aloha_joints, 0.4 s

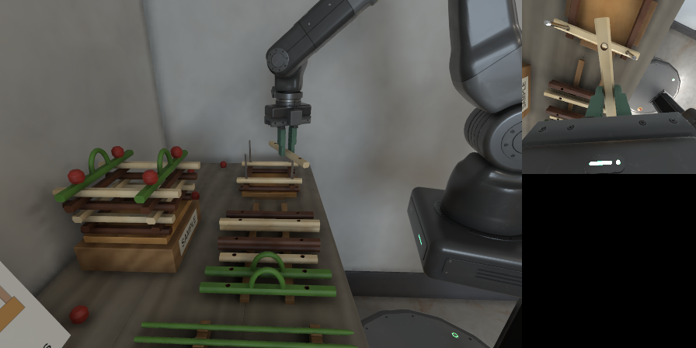R joints 0 32 97 1 51 47, 497 -61 169, 1 1 -100, -74 -67 -1, 17. Torso joints 428. Base. Camera 331 597 397, 31 -86 -40, -94 -34 -1
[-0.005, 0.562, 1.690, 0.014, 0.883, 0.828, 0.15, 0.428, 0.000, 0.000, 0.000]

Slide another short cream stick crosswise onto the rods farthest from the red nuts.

[0.221, 0.624, 1.560, 0.002, 0.960, 1.006, 0.08, 0.428, 0.000, 0.000, 0.000]
